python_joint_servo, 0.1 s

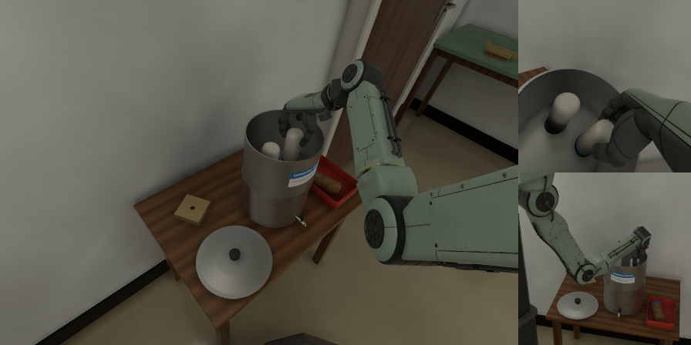R joints 14 19 86 26 -78 -44, 670 -39 911, 0 0 -100, 86 52 0, 40, tips 20 27 148, 32 86 150, 8 86 150, -14 50 68. Torso joints 744. Base. Camera 101 247 1434, 64 -21 -74, -23 -97 7
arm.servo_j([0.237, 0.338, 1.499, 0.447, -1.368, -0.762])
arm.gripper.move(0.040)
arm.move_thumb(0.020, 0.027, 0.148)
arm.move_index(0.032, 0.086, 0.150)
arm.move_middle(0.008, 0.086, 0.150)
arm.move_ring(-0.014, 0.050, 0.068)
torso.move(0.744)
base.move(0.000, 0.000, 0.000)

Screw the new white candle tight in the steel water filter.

arm.servo_j([0.194, 0.281, 1.582, 0.294, -1.286, -0.478])
arm.gripper.move(0.025)
arm.move_thumb(0.024, 0.060, 0.138)
arm.move_index(0.029, 0.065, 0.145)
arm.move_middle(0.007, 0.067, 0.144)
arm.move_ring(-0.014, 0.052, 0.068)
